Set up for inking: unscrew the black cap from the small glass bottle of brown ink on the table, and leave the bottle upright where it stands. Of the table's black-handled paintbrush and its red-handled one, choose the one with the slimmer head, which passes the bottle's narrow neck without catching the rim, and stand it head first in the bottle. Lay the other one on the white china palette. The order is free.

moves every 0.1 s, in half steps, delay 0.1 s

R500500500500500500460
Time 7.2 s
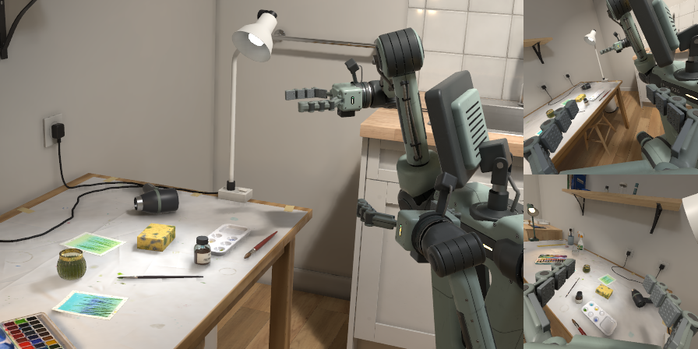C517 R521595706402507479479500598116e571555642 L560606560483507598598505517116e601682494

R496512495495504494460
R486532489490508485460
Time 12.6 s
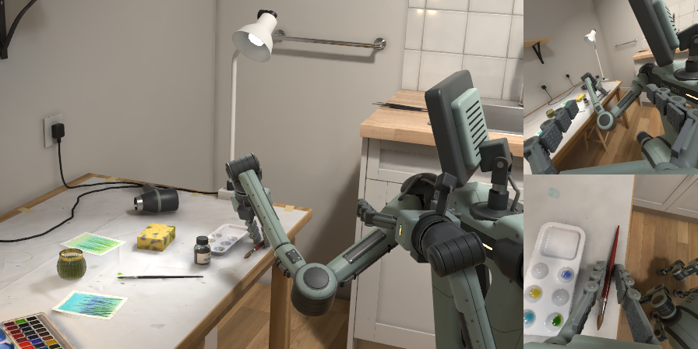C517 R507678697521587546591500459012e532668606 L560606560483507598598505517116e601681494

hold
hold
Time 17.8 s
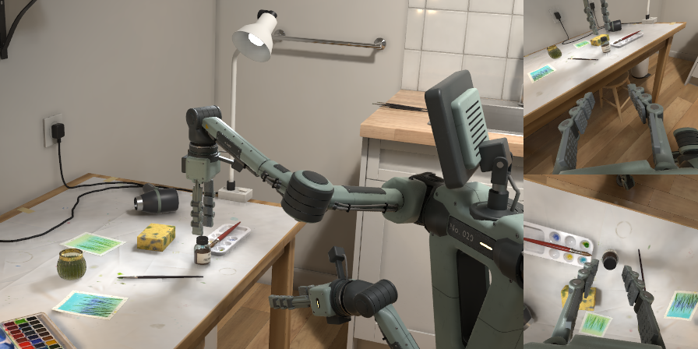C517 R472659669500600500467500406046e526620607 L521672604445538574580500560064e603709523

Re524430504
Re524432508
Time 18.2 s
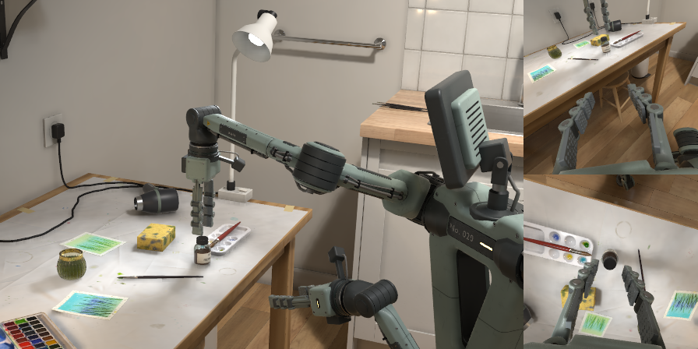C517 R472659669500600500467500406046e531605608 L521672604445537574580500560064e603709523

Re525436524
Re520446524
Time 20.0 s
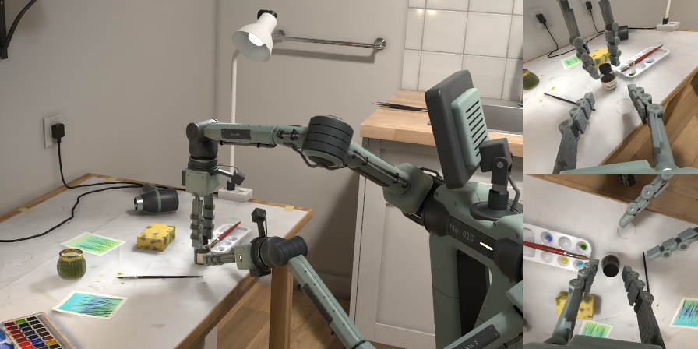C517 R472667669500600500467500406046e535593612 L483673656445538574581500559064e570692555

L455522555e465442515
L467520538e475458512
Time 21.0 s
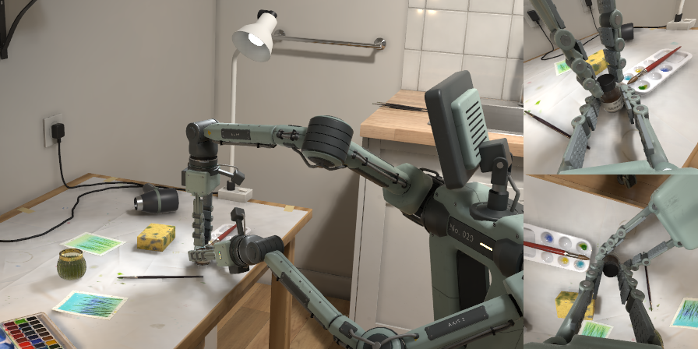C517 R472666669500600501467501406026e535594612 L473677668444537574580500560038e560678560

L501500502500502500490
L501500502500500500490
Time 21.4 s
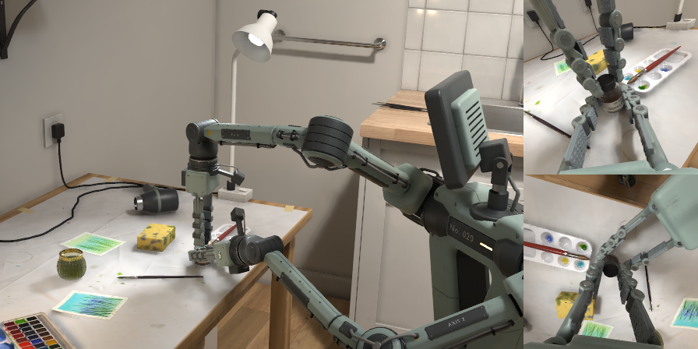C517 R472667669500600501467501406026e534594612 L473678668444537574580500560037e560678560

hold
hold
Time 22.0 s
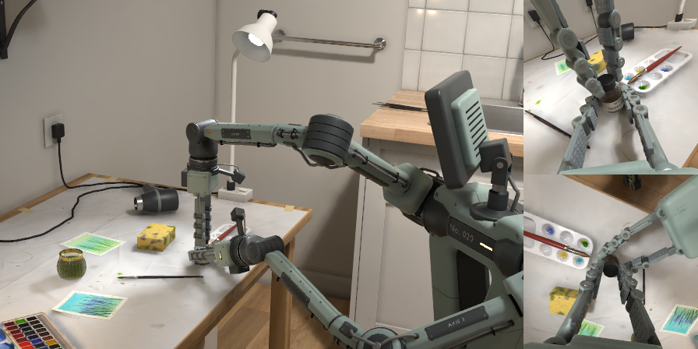C517 R472667669500600500496500400026e535591614 L473677668443537573579500561037e561678560

R499498498498400501500e510468522
R499500498500400500500
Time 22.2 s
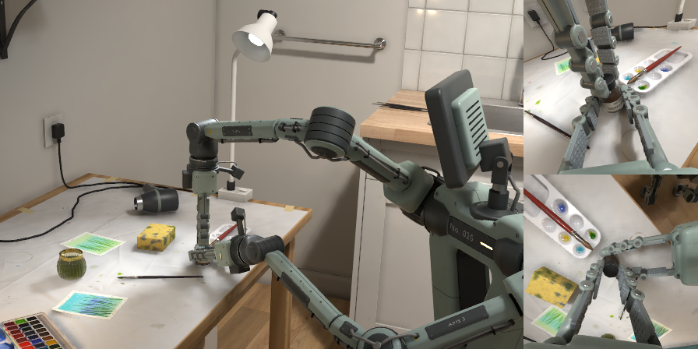C517 R472666669500600500525500403026e536590615 L473678668444537574580500560037e561678560

R499498498500402500500e510468526
R499498498498402501500
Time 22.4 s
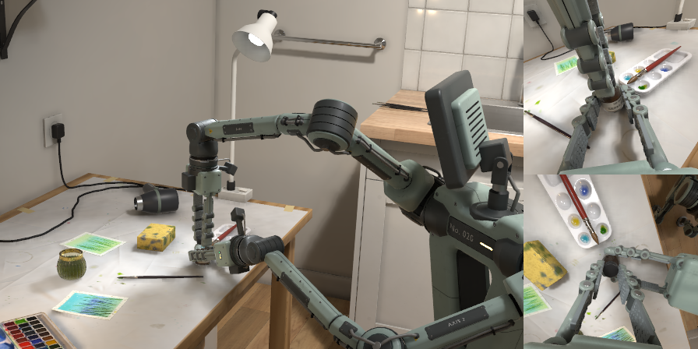C517 R472666669500600501566500425026e537585618 L473677668444537574580500560037e560678560

R499500498498402501500
R499500498498400501500e508468531
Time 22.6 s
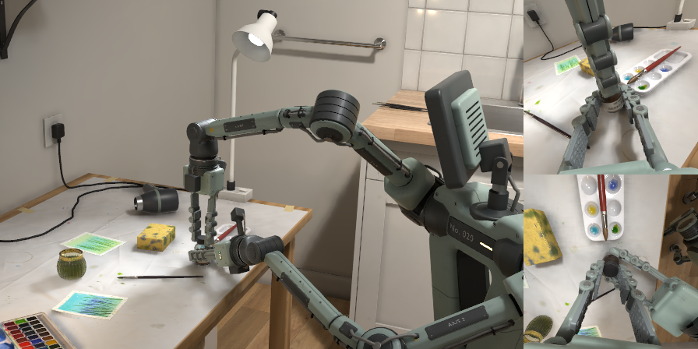C517 R472666669500600501584500446026e538583620 L473678668444537574580500560037e560678560

R497500499500400500500
R500500500500402500500e510468540
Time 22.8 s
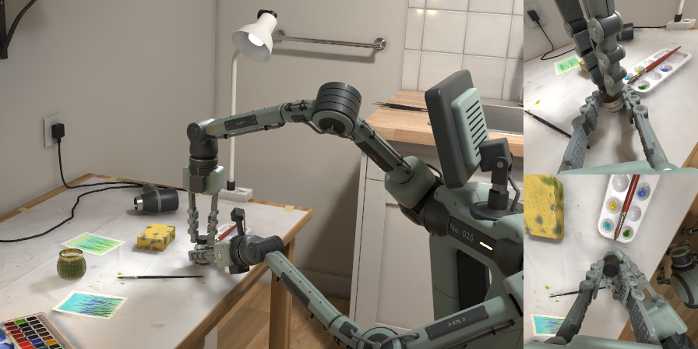C517 R472666669500600500598500482026e539580623 L473678668444537574580500560037e560678560

R499500498498402501500
R500500500497402499500e505484524
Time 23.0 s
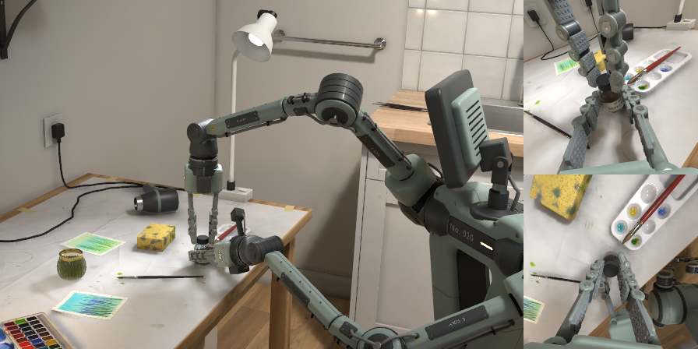C517 R472666669500600501598500519026e540576626 L473678668444537574580500560037e561678560

R499500498500400500500e501498506
R499500498500400500500e503496507
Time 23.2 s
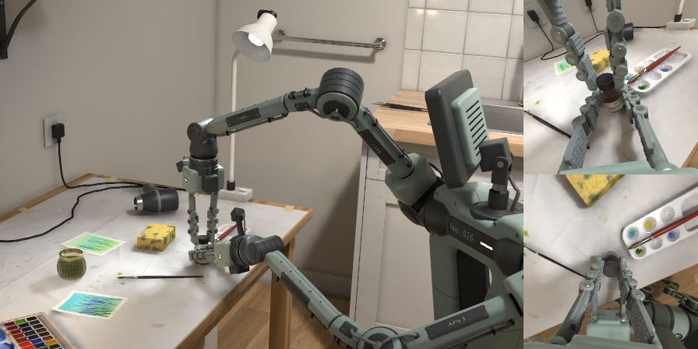C517 R472666669500600500584500554026e541574629 L473678668444537574580500560037e560678560

R499500498500402500500e501496506
R497500499498402501500e498498501
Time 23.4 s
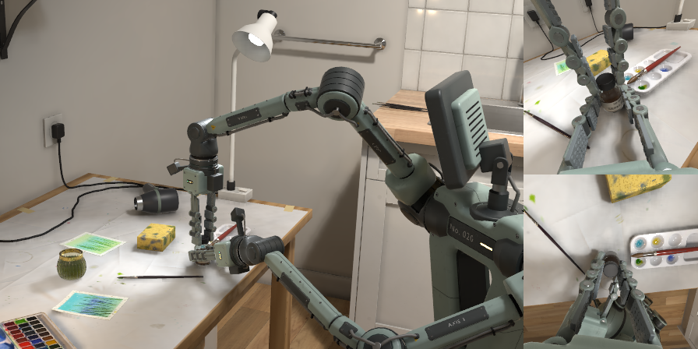C517 R472666669500600500550499586026e541574630 L473678668444537574580500560037e560678560

R499500498498402501500e500500500
R499500498500402500500e501500502
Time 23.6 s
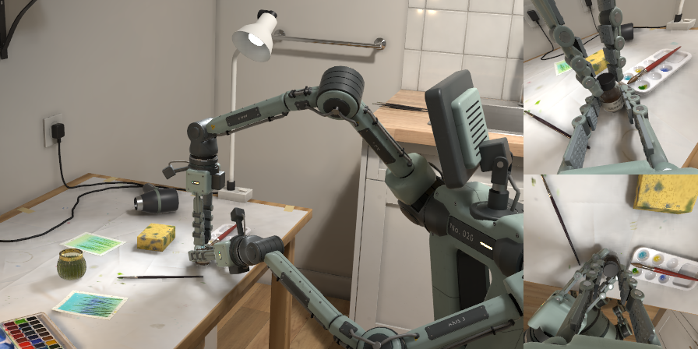C517 R472666669500600500524500597026e541574630 L473678668444537574580500560037e560678560

R499500498500402500500e499500498
R499500498500400500500e498502496
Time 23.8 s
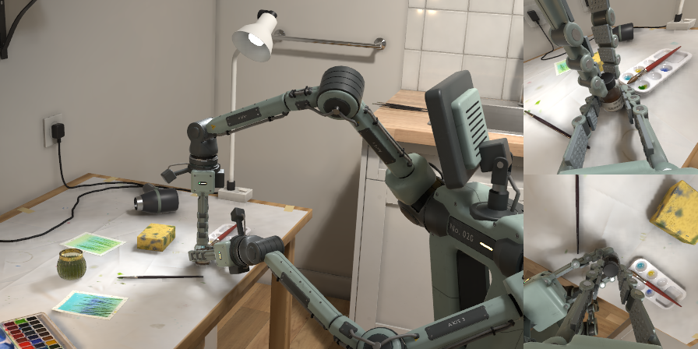C517 R472666669500600500487500599026e541574630 L473678668444537574580500560037e560678560

R499500498500402500500e500500500
R499500498500402500500e501500502
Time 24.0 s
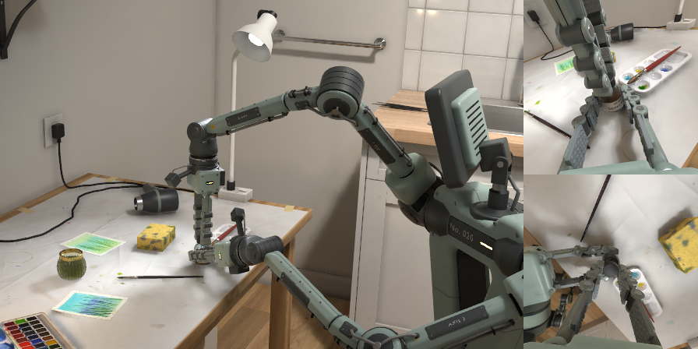C517 R472666669500600500451500587026e541574630 L473678668444537574580500560037e560678560

R500500500498400501500e499502498
R500500500498400501500e498502496
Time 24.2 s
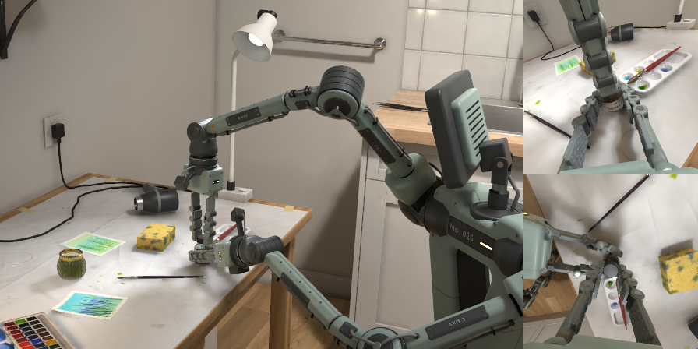C517 R472666669500600500422500563026e541574630 L473678668444537574580500560037e561678560

R499500498500402500500e500500500
R499500498500402500500e501498502
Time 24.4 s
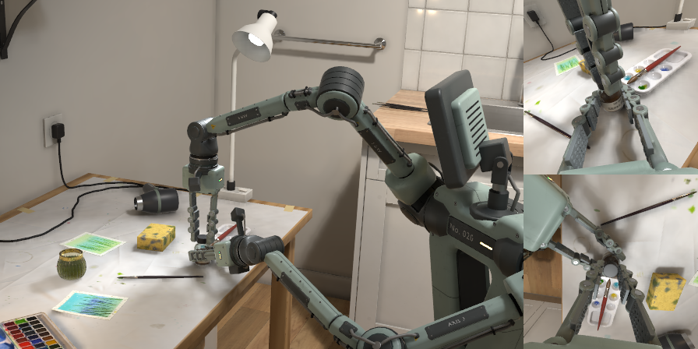C517 R472666669500600500405500530026e541574630 L473678668444537574580501560037e560678560

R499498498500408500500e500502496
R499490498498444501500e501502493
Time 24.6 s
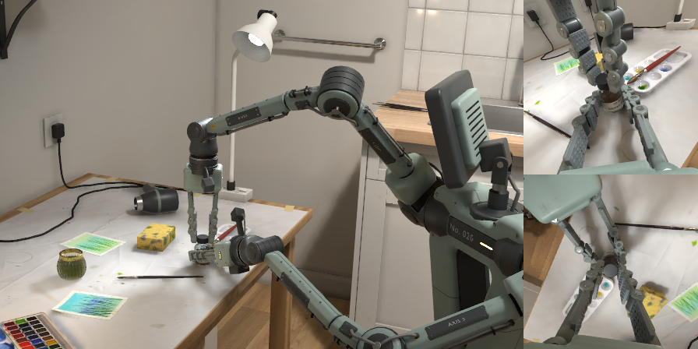C517 R472666669500600500400500493026e541574630 L473678668444537574580500560037e560678560

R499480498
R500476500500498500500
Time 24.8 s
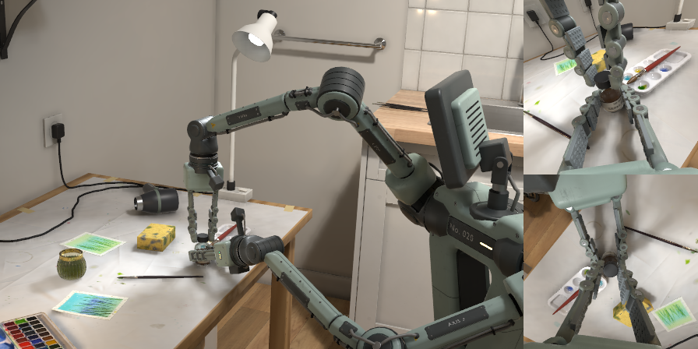C517 R472664669500600500403500477026e541574629 L473677668444537574580500560037e560678560

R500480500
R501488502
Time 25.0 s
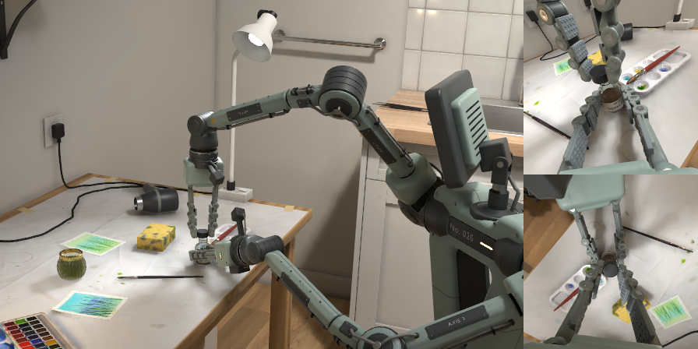C517 R472662669500600500403500477027e542573629 L473678668444537574580500560037e560678560

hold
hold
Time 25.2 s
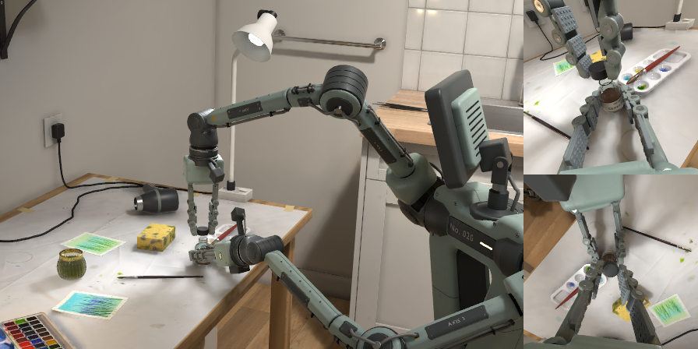C517 R472661669500600500403500477028e543573629 L473678668444537574580500560037e560678560

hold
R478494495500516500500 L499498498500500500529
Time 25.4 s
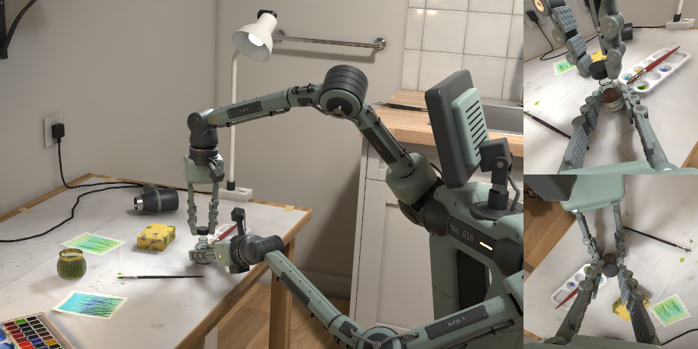C517 R472661669500600500403500477028e543573629 L473678668444537574580500560037e560678560

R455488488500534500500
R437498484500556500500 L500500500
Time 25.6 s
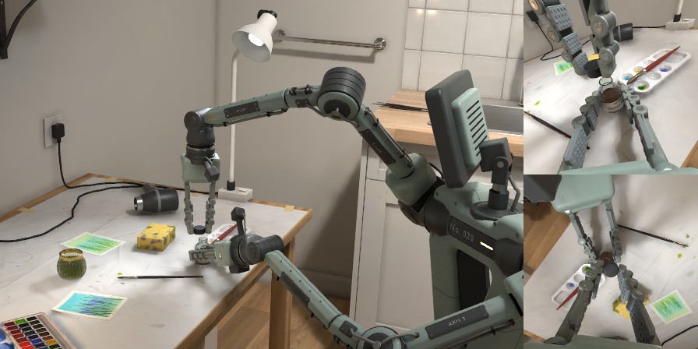C517 R467659668500600500401500490028e539576629 L473677668444537574580500560038e560677560

R429514481500572500500
R434540483500580500500
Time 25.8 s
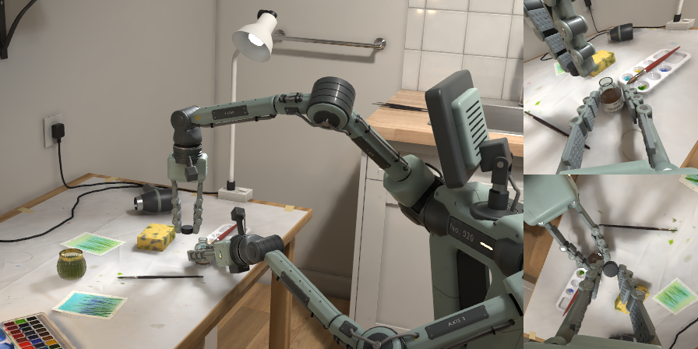C517 R459660666501600500401501517027e533582628 L473677668444537574580500560057e560677560

R447562487501580502500
R468570493500564504500
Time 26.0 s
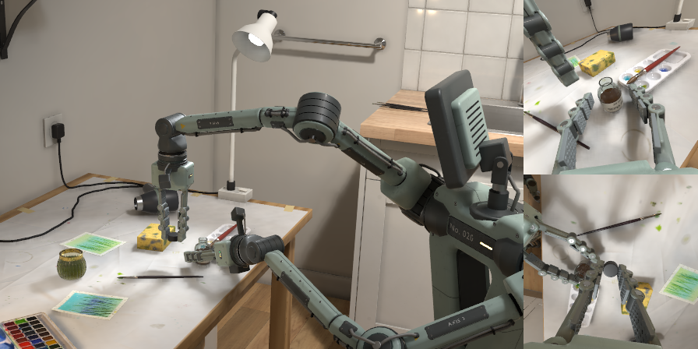C517 R455665665502600500408501539026e530586628 L473677668444537574580500560066e560677560

R485568496499542503500 L503498496502500499504
R496550497501522502500 L514490482
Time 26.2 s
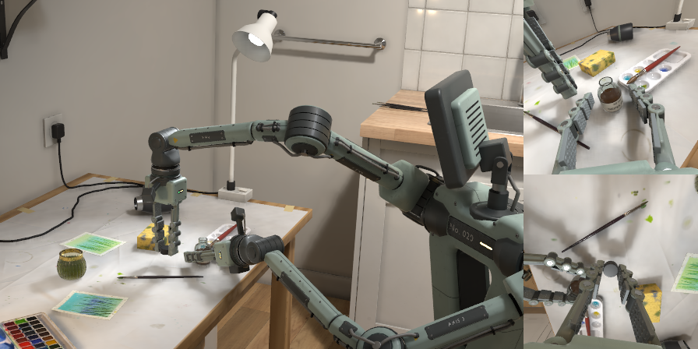C517 R452673664501600500419500558026e526593627 L473677668444537574580500560067e560677560

R500530500501508502514 L527484463500500500500
R502512499 L545474441
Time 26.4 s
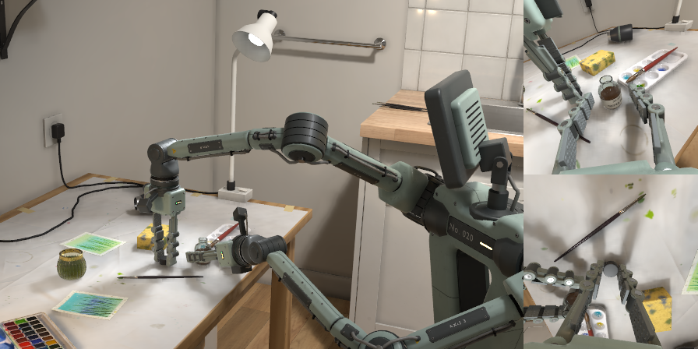C517 R451678664500600500423500563026e525596626 L476675664444537574580500560071e561679556

L558474426
R500500500 L565480418
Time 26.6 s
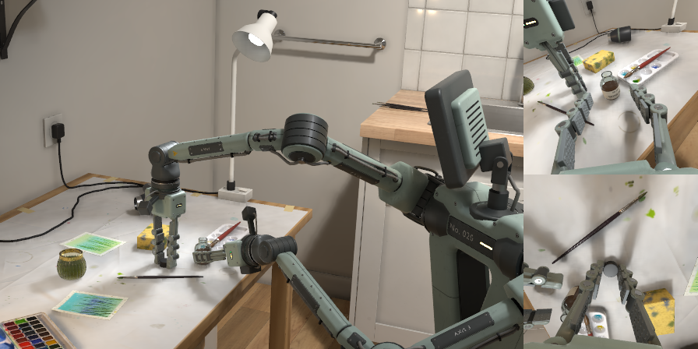C517 R452679664500600500423500563028e525596625 L483672656444537574580500560070e564682547

L569488416
L572492415
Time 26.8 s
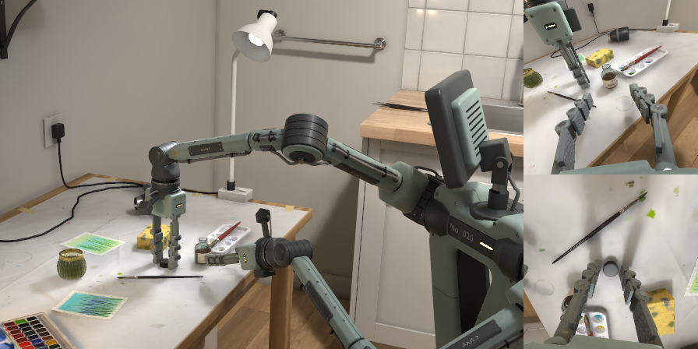C517 R452679664500600500423500563040e525596626 L490671646444537574580500560071e568685538

L572494415
L570494420
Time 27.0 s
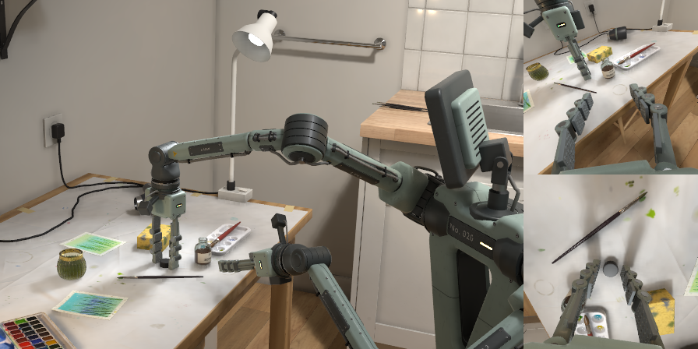C517 R452679664500600500423500563040e525596626 L496670639444537574580500560071e571686533

L564494425
L550496443
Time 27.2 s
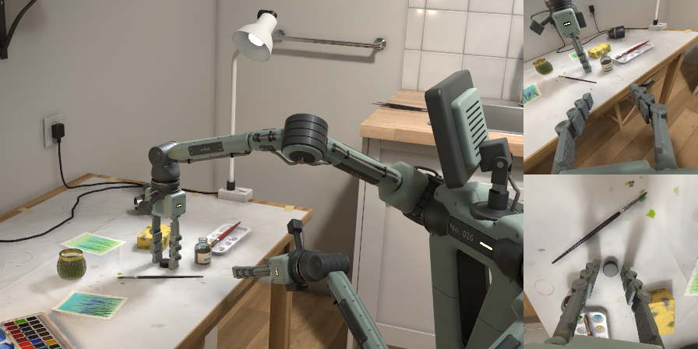C517 R452679664500600500423500563040e525596626 L504669630444537574580500560071e576688524

L533498462
L517500481
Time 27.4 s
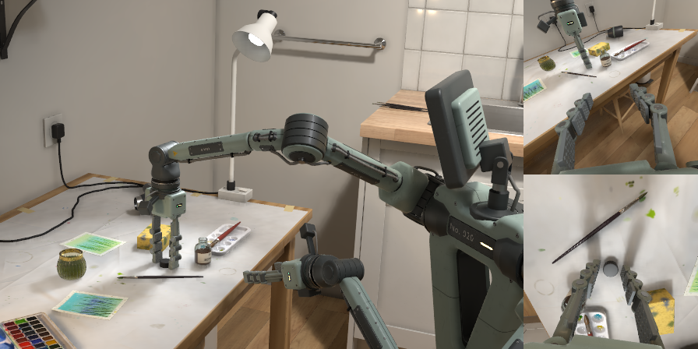C517 R452679664500600500423500563040e525596626 L509669625444537574580500560071e581689518

hold
hold
